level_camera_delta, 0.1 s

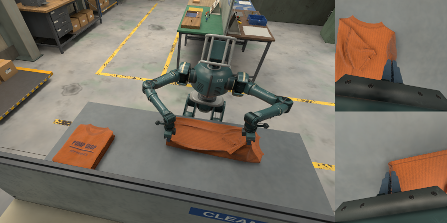R 38 1026 773, 1 100 0, 18 0 98, 4. L 530 911 675, 25 97 -5, -23 1 -97, 3. Base. Camera 1906, 2 70 72, 100 -3 0

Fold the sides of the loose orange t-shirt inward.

R500500500500500500496 L500500500500500500497 B500500500
